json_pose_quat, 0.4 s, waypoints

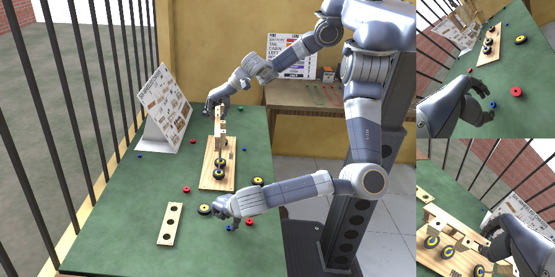R 486 10 218, 3 0 -100, 100 5 3, 15, tips 15 31 124, 24 60 125, 6 60 125, -10 43 56, -22 41 51. L 415 366 38, 3 -4 -100, -50 86 -5, 34, tips 15 -22 124, 24 -71 125, 6 -71 125, -10 -40 66, -21 -39 60. Base. Camera 424 1051 776, 8 -84 -53, -99 -10 1
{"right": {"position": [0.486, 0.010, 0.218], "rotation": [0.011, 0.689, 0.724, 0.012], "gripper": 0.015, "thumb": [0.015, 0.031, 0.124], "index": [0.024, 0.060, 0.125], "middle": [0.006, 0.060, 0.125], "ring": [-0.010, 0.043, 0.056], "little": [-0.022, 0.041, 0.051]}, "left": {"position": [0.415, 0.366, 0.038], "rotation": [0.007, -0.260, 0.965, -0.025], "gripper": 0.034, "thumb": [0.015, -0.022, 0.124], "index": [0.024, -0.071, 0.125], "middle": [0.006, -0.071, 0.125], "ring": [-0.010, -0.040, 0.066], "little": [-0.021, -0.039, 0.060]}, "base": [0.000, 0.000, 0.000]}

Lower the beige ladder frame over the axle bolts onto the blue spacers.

{"right": {"position": [0.486, 0.010, 0.220], "rotation": [0.011, 0.689, 0.724, 0.013], "gripper": 0.000, "thumb": [0.019, 0.054, 0.116], "index": [0.022, 0.049, 0.122], "middle": [0.005, 0.050, 0.121], "little": [-0.021, 0.041, 0.051]}, "left": {"index": [0.024, -0.072, 0.125], "middle": [0.006, -0.070, 0.125]}}
